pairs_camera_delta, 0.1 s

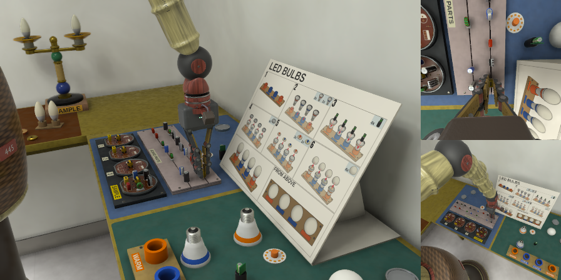R -21 74 1040, 6 92 39, 93 -19 32, 8. Base. Camera 1286, -6 -92 -39

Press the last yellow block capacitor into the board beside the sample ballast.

position x=-1 y=-8 z=-3 grip=-8 | base forward=+0 left=+0 turn_left=+0.0
